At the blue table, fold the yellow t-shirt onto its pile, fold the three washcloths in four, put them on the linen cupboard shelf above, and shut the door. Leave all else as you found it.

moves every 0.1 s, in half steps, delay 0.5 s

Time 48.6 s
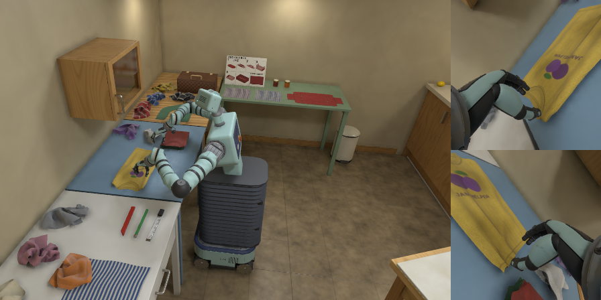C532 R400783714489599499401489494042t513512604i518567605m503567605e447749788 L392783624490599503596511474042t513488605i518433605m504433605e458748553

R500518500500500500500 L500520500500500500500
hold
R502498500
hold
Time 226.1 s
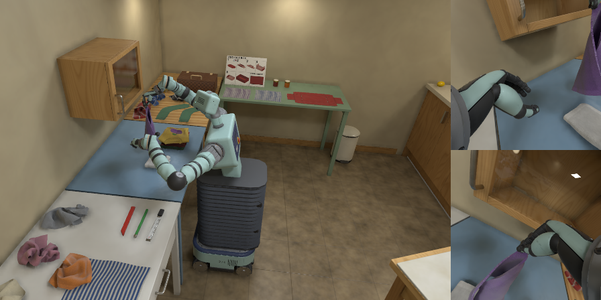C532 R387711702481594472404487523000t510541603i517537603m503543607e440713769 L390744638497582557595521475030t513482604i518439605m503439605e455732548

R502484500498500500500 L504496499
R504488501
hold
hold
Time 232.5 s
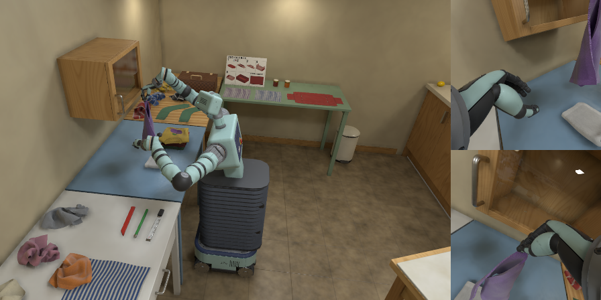C532 R387700700484594469403492523000t510541603i517537603m503543607e443708761 L394743634497580559595521477030t513482604i518439605m503439605e462730544

R477496519 B486507501
R477496519 B486507500
R478498517 B486507500
R480498517 B487507500
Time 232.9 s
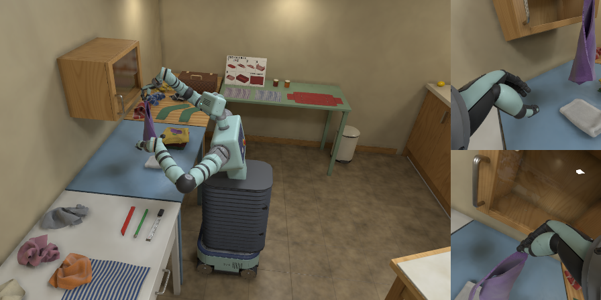C532 R387700700484594469403492523000t510541603i517537603m503543607e447709757 L399743630497580559595521477030t513482604i518439605m503439605e467731541

R480496515 B488506500
R482496514 B489505500
R484498514 B490505500
R488498513 B492504500
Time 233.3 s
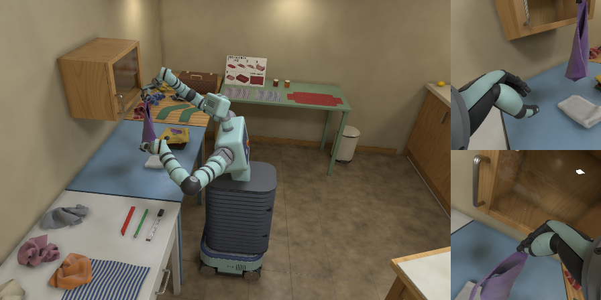C532 R387700700484594469403492523000t510541603i517537603m503543607e452711752 L405743626497580559595521477030t513482604i518439605m503439605e473731537

R490498511 B493503500
R493498509 B495503500
R497496508 B496502500
R499496504
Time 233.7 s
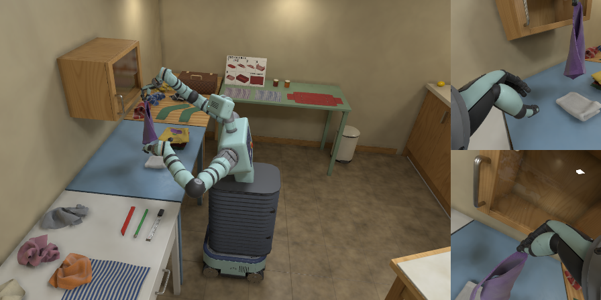C532 R387700700485594469403492523000t510541603i517537603m503543607e456711747 L410743623497580559595521477030t513482604i518439605m503439605e478731534

hold
hold
hold
hold
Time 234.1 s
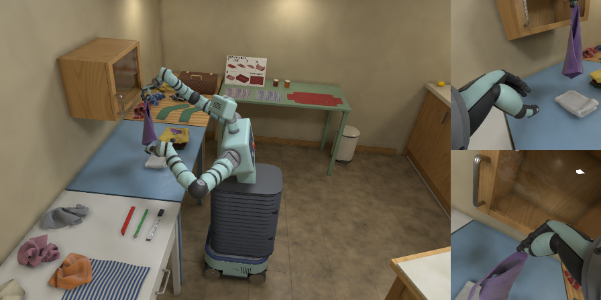C532 R387701700484594469403491523000t510541603i517537603m503543607e458712745 L413743621497580559595521477030t513482604i518439605m503439605e481731532

hold
hold
hold
hold
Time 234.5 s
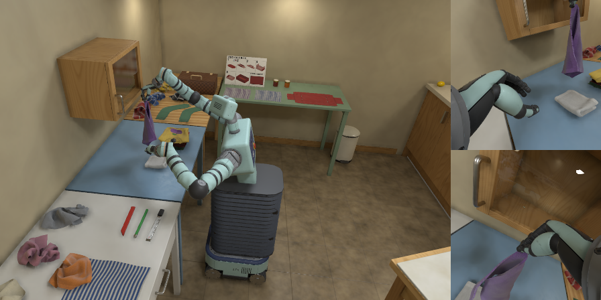C532 R387701700484594469403491523000t510541603i517537603m503543607e459712744 L414743621497580559595521477030t513482604i518439605m503439605e481731532

hold
hold
hold
hold
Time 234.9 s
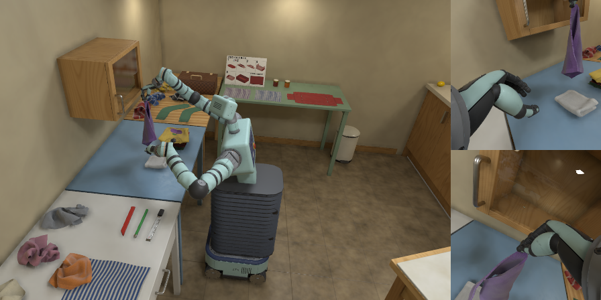C532 R387700700484594469403491523000t510541603i517537603m503543607e459712744 L414743621497580559595521477030t513482604i518439605m503439605e481731532

L502496502
R504498501500502500500 L501496506500498500500
R502498500500506500500 L499496510502496498500
R502496500500508500500 L496496512502494498500
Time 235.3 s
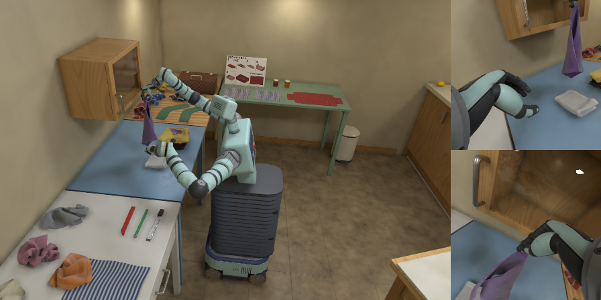C532 R387700700484594469403491523000t510541603i517537603m503543607e459712744 L414743621497580559595521477030t513482604i518439605m503439605e481731532

R504496499500510500500 L494496515502490498500
R504498499500512500500 L493496521502488498500
R502498498500514500500 L491494525504488499500
R503496496500514500500 L488494527504486497500
R505496495500514500500 L488494527504484497500
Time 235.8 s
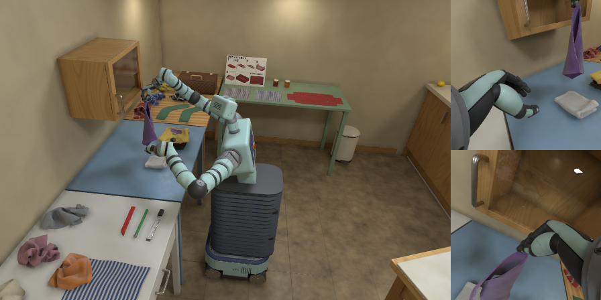C532 R387701700483594470404491526000t510541603i517536603m503543607e459711744 L413743622497580560596520479030t513482604i518439605m503439605e480731532

R504498497500516500500 L490494529504484497500
R503496496500516502500 L490494529504486497500
R503496496500516502500 L488494527504486497500
R505496495500516500500 L488494527504484497500
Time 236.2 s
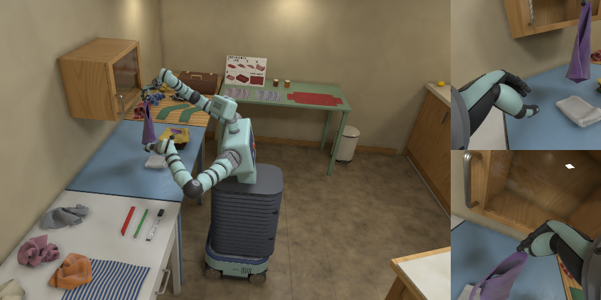C532 R387701699481594472407491535000t510541603i517536603m503543607e459710743 L410742627493578562598519488030t513482604i518439605m503439605e475733535

R505498495500516500500 L488494527502484498500
R503496496500516500500 L488494527502486498500
R503496496500516500500 L490496529504486497500
R505498495500516500500 L490496529504486497500
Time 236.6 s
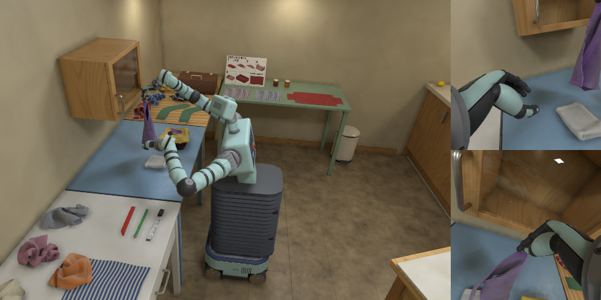C532 R387700698477594474412491546000t510541603i517536603m503543607e459708741 L407742633488577563599516500030t513482604i518439605m503439605e467735540

R505498495500516500500 L490494527504486497500
R503496496500516500500 L488494527504484497500
R503496496500516500500 L488494529504484497500
R505496495500516500500 L490494529504486497500
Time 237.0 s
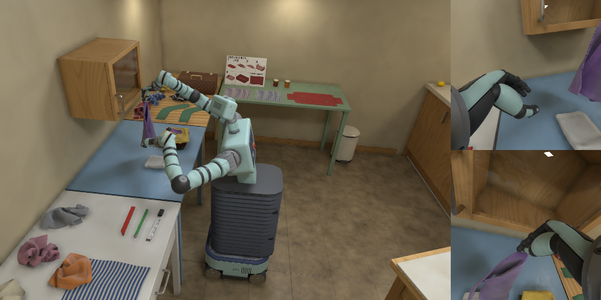C532 R387700697474594477418491557000t510541603i517536603m503543607e459706738 L404741639483575563598513512030t513482604i518439605m503439605e460735546

R504496497500516500500 L490494527504486497500
R504496497500516500500 L488494527504484499500
R503498494500516502500 L488494527504484499500
R503498494500516502500 L490496529504486497500
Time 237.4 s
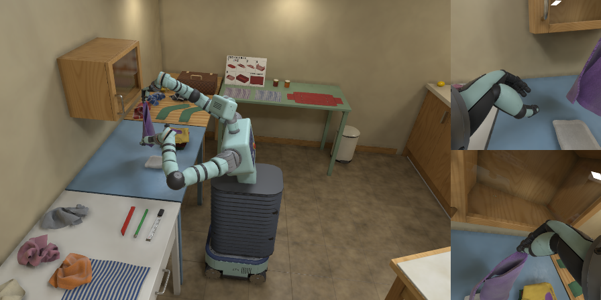C532 R386700695472594480426491566000t510541603i517536603m503543607e459703735 L400741644478574564597509523030t513482604i518439605m503439605e453735553

R505498495500514500500 L490494527504486497500
R504498497500514500500 L491494525503486496500
R504496497500514500500 L491494523502488498500
R504496497500510500500 L494496517502490498500
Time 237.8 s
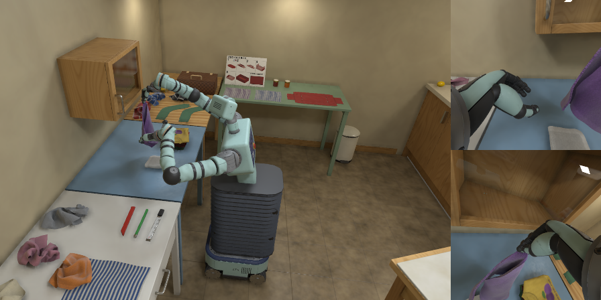C532 R386700694469594484434491575000t510541603i517536603m503543607e459701731 L397740650472572563594506535030t513482604i518439605m503439605e448734561

R503498496500508500500 L496496514502492498500
L499496510
R504496501500502500500 L501496506502498500500
hold
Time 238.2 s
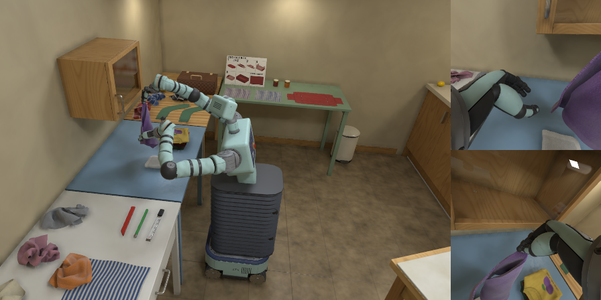C532 R386701693467594488443491582000t510541603i517536603m503543607e459699727 L394740656468571562590502544030t513482604i518439605m503439605e444732569

hold
R506498501 L502496500
hold
hold
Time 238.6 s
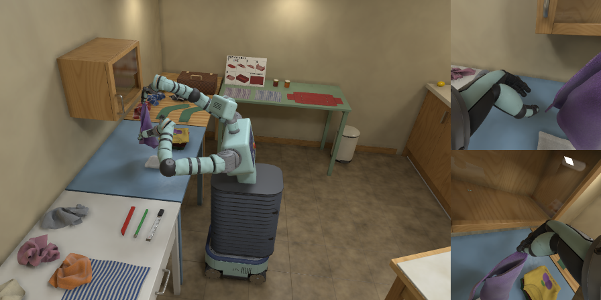C532 R386701692467594489447491585000t510541603i517536603m503543607e460698724 L393740659466571562587500549030t513482604i518439605m503439605e442732573

hold
hold
hold
hold
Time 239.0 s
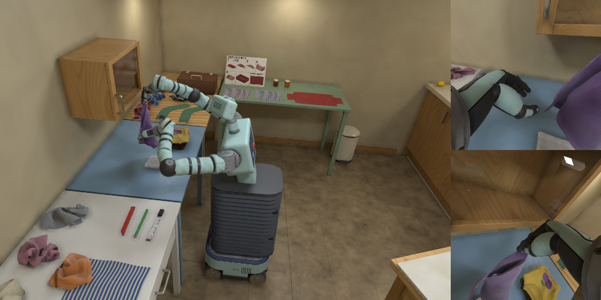C532 R386701692467594489448491585000t510541603i517536603m503543607e460698723 L393740659465570562587500549030t513482604i518439605m503439605e442732574

hold
hold
hold
hold
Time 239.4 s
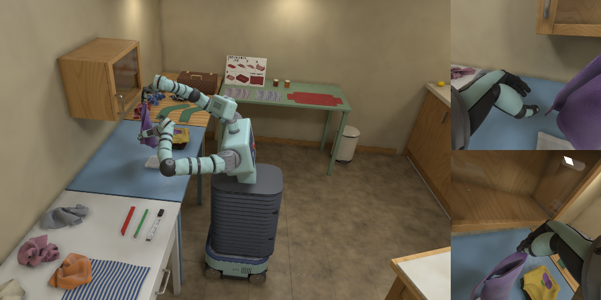C532 R386701693467594489448491585000t510541603i517536603m503543607e460698724 L393740659465570562587500549030t513482604i518439605m503439605e442732574

hold
hold
hold
hold
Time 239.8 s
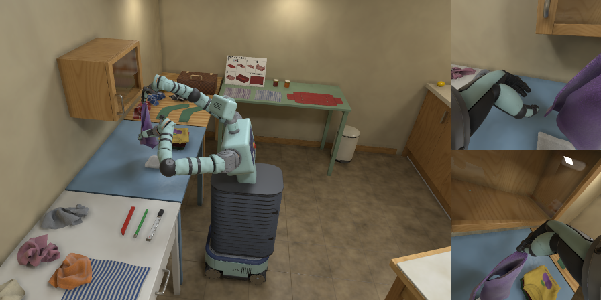C532 R386701693467594489448491585000t510541603i517536603m503543607e460698724 L393740659465570562587500549030t513482604i518439605m503439605e442732574

hold
hold
hold
hold
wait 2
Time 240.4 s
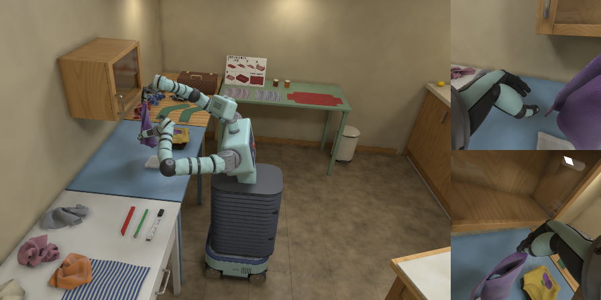C532 R386701693467594489448491585000t510541603i517536603m503543607e460698724 L393740659465570562587500549030t513482604i518439605m503439605e442732574

hold
hold
hold
hold
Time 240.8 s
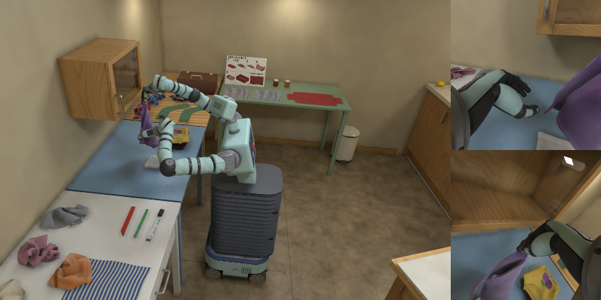C532 R386701693467594489448491585000t510541603i517536603m503543607e460698724 L393740659465570562587500549030t513482604i518439605m503439605e442732574

hold
hold
hold
hold
